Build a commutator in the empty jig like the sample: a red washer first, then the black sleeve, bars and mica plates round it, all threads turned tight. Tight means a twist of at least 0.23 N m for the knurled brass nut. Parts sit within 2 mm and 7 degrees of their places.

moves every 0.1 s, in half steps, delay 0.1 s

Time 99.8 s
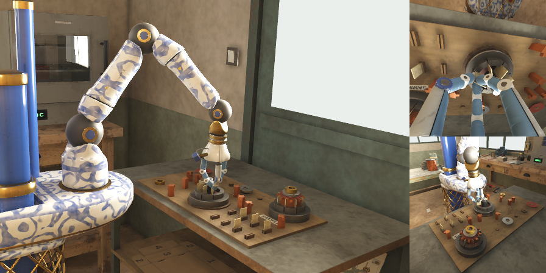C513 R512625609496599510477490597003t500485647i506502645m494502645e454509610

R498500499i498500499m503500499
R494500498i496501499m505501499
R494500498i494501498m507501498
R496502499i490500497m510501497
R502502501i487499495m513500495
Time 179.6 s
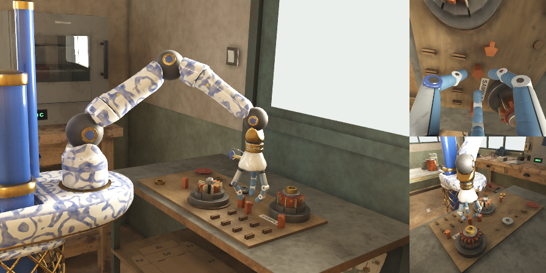C513 R542630596499600499596501526041t500472647i525514646m475514646e474530618

R500522500t500505500i496498500m504498500
R500518500t500505500m504498500
R500512500t500505500i497498500m504497500
Rt500505500i496498500m504497500
Rt500505500m504497500
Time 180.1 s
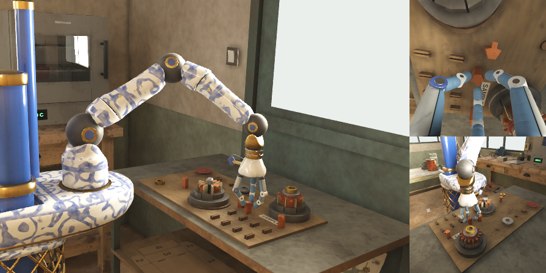C513 R542634596499600499596501526030t500479646i521512646m480511647e475531618

R500500500t500505500i496498500m504498500
Rt500505500i496498500m504498500
Rt500499500i496498500m504498500
Rt500501500i500499500m501499500
Rt500506497i494496497m507496496
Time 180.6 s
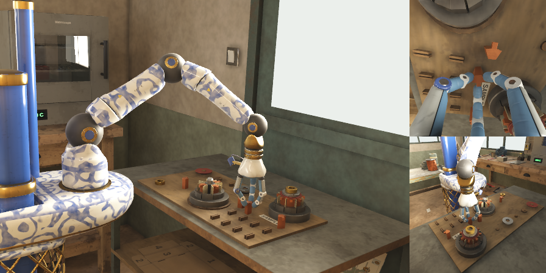C513 R542634596499600499596501526021t500482647i517510647m484509647e475532618

Rt500512495i489493494m513493493
Rt500514493i484491491m516491491
hold
R500496500
R500480500500496500500
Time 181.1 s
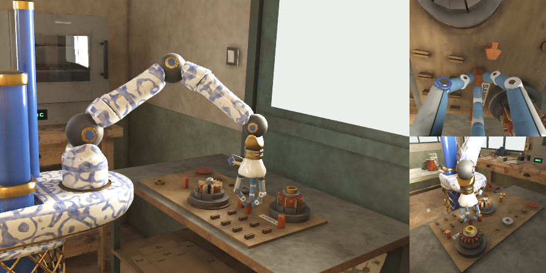C513 R542634596499600499596501526018t500485646i516510646m486508646e475532618

R497458503500492500500e483480504
R487434512500478500500e468464505
R474420526500464500500
R453426548500450500500
R437444568500442500500
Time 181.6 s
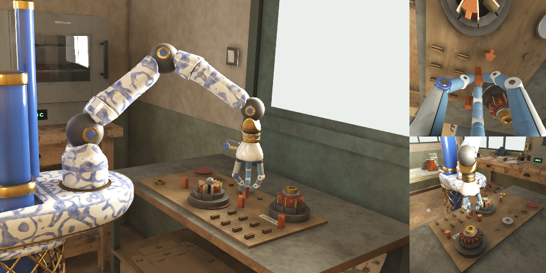C513 R537619601500600499587500550018t500485646i516510646m486508646e465521618

R429468577499444502500
R431488572499452502500
R448512555499468502500
R470530533499484502500
R488538515
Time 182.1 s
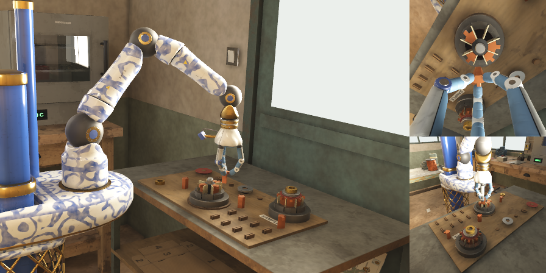C513 R522618617500600499564501577018t500485646i516510646m486508646e453513620

R497534503e512514513
R498520499i486490491
R500506500
hold
hold
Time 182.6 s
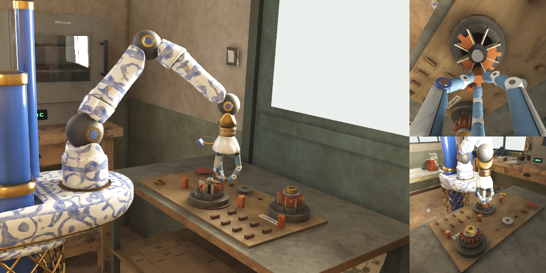C513 R522622617500600499563501577018t500485646i516509646m486508646e454515622

R500500500
R496502499502500501500
R493502497504504501500
R490502498
R487502499
R488500502
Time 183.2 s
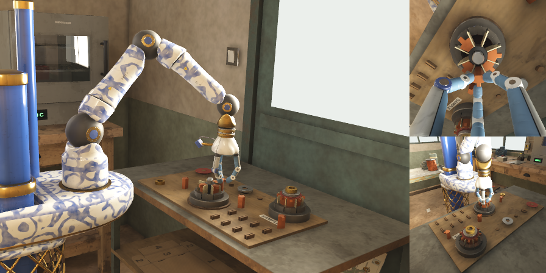C513 R520623617499600500565500576018t500485646i516509646m486508646e454514621

R490500503
R491500501
R494502500
R497504501
R499506502
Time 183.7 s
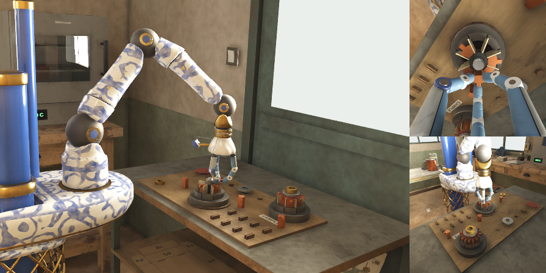C513 R518624617499600500565500576018t500485646i516509646m486508646e453513621

R500506500
hold
hold
Rt500511495i487490493m514491492
Rt500506498i494495497m507495497
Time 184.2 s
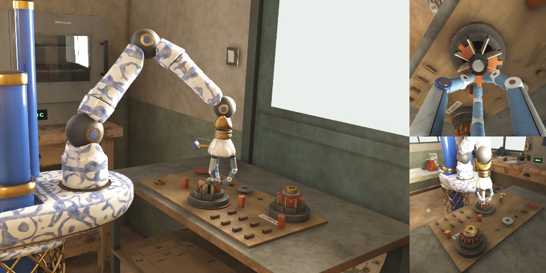C513 R518625618499600500565501576018t500485646i516509646m486508646e453514621

Rt500499500i499500500m500500501
Ri501501500m499501500
Rt500498500m499501500
Rt500498500i502500499m499501499
Rt500496500i503501499m497501499
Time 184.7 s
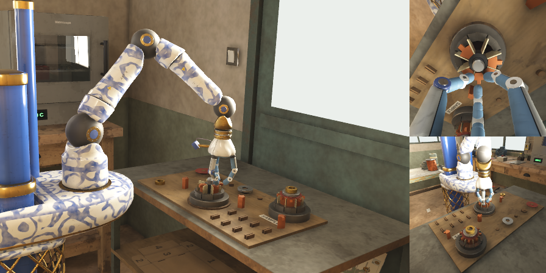C513 R518625618499600500565501576021t500483646i517511646m484510647e453514621

Rt500487500i508505500m492504499
Rt500482500i510506501m490506500
Rt500483500i507504501
Rt500489500m495503501
Rt500499500
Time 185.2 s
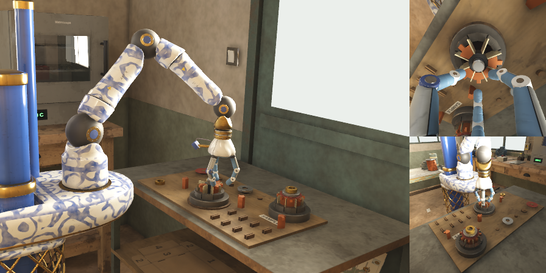C513 R518625618499600500565500576049t500463646i527516646m474515646e453514621

Rt500505500
Rt500506501
Ri501500501
hold
Rt500501500
R500488500
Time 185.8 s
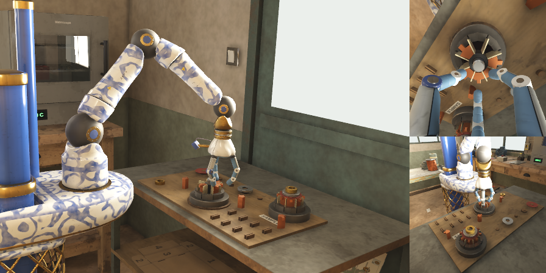C513 R518625618499600500565501576047t500468647i527516647m473516647e453513621

R499470502501502498500
R485458516501508498500
R466458536500518500500
R445474562499532502500
R428494584499548502500e436488531
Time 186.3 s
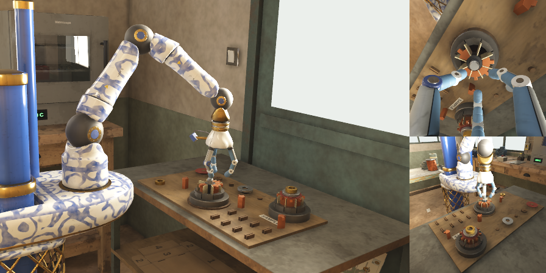C513 R514617623500600501571500570047t500468647i528516647m473516647e444509621

R419510597498558499500e434494541
R415520600498562499500e438500542
R422530589499556502500e448508544
R432540579499546502500
R453544554500532500500
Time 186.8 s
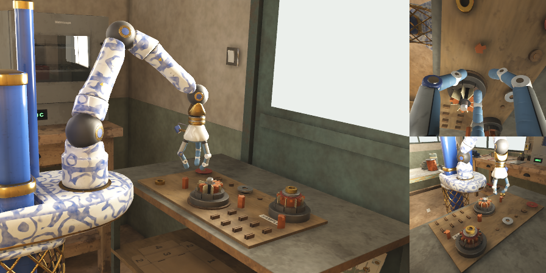C513 R493621647500600499596500527047t500468647i528516647m473516647e429510633

R476542529502518501500
R492528510
hold
R500502500500500500500
hold
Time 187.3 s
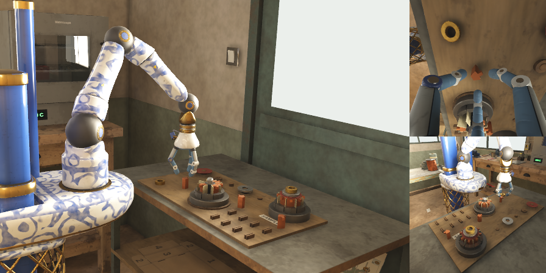C513 R488629653500600499599500515047t500468647i528516647m473516647e429512637

Rt500501500i498499500m501499500
R501504498t500505500i495497500m505497500
R500512500t500505500i495497500
R500520500t500505500i495497500m505497500
R500524500t500505500i494497500m505497500
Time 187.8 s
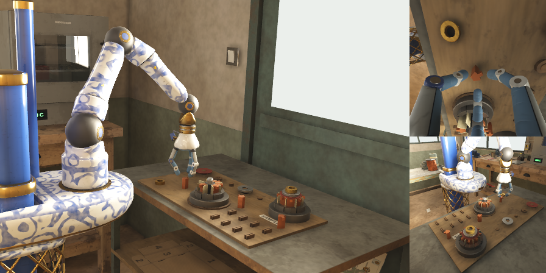C513 R488630653500600499599500515038t500473647i523513647m477513647e430513638

R500522500t500505500i495497500m505497500
R500514500t500505500i494497500m505497500
R500508500t500505500i494497500m505497500
Rt500505500i494497500m505497500
Rt500505500i494497500m505497500
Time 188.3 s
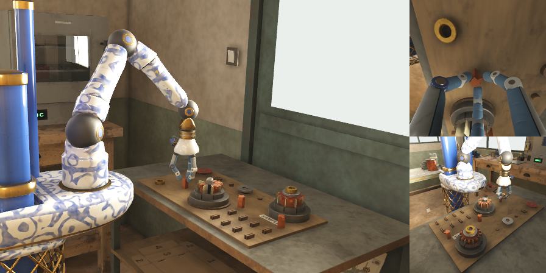C513 R488635653500600499599500515022t500481647i516509647m484509647e431515639

Rt500503499i495497498m504498498
Rt500508496i489494494m510494494
Rt500512493i484490489m516491490
Rt500513493i483490489m518490489
Rm517491490
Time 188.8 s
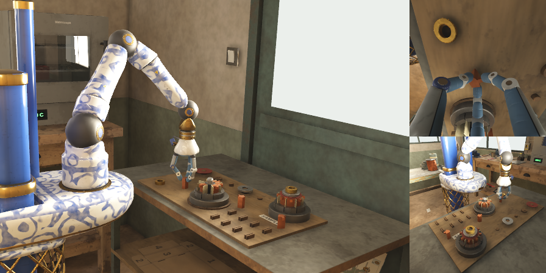C513 R488635653500600499599500515018t500482646i513508647m485508647e431515639

hold
hold
R502480494500494500500
R508462486500484500500
R520450465500458500500
R534446447500432500500
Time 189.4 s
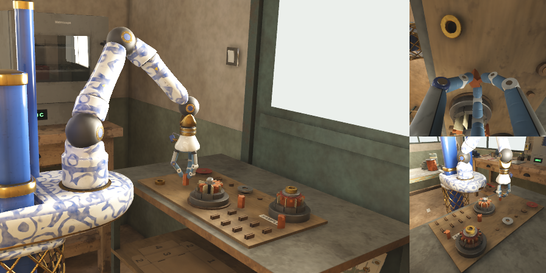C513 R490628649500600499595500530017t500482646i513508647m485508646e431511634

R540446436500416500500
R540452436500410500500
R540458436498416499500e518484453
R539466438498428499500
R528490455498452499500
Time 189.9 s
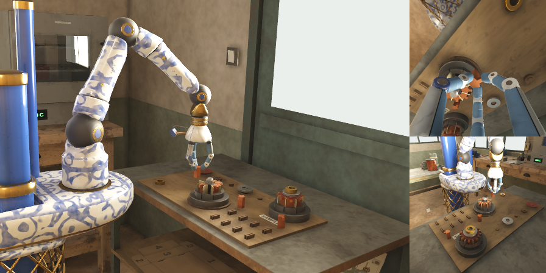C513 R501617633500600500550500587017t500482646i513508647m485508646e437505619

R517516474500474500500
R507532488
R501534496
R500520500
R500506500
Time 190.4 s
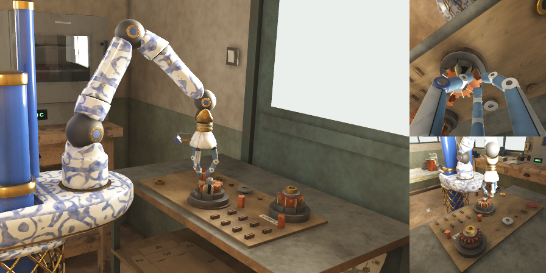C513 R503623629500600499540500592017t500482646i513508647m485508646e441507620

R500500500
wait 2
R501500496
R505502493
R506502491
R506502491
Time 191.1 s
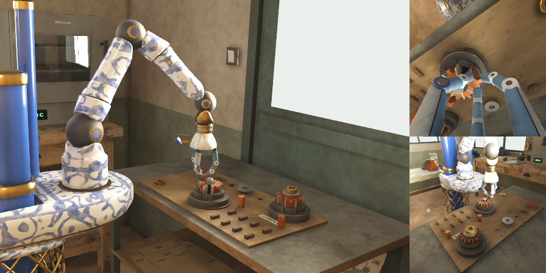C513 R503623628500600500540500592017t500482646i513508647m485508646e442507620

R506500491
R507500492
R505500493
R503502497
R501504498
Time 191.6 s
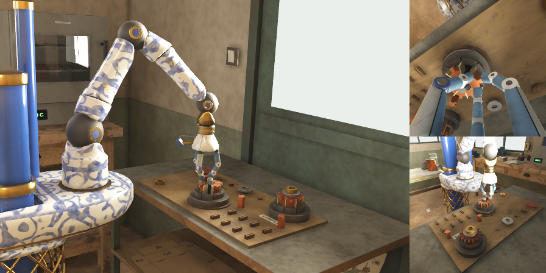C513 R505624627500600500540500592017t500482646i513508647m485508646e443508620

R501506498
R500504500
hold
hold
hold
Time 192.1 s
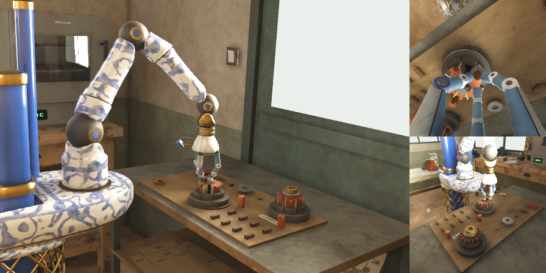C513 R505625626500600500540500592017t500482646i513508647m485508646e444508620

Rt500512495i486492492m515491492
Rt500505498i493496497m507496497
Rt500499500i501500500m500501500
Rm499501500
Rt500499500i501501500m498501500
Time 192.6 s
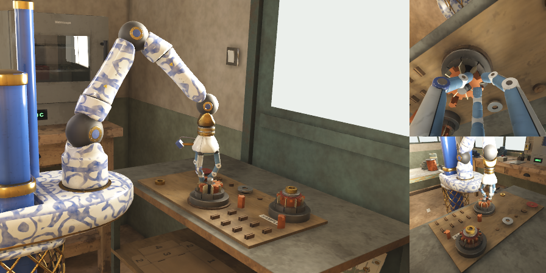C513 R505625626500600500540500592020t500480647i515508647m485508647e444508620

Rt500499499i501501499m498501500
Rt500497499i503502499m496502500
Rt500491500i510506500m490506500
Rt500489500i511507500m486509500
Rt500493500m486508500
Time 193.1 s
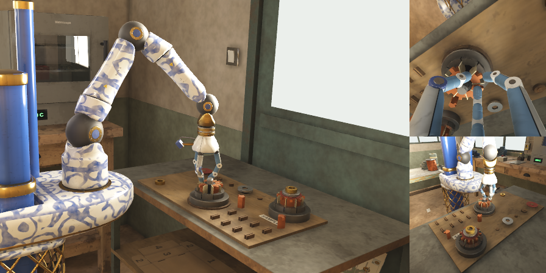C513 R505625626500600500540500592034t500474646i521512647m479512646e444508620

Rt500497500m490506500
Rm494504500
hold
R501486498m503499500
R503464497m505497500
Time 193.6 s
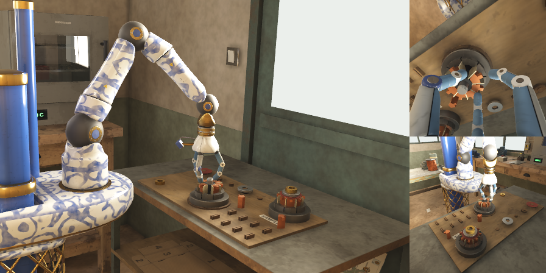C513 R505625626500600500540500592051t500469646i527516647m467520646e443508620

R522454487m506497500
R551462475500498500500
R584484460500496500500
R607508448500496500500e580546510
R610530445499496502500
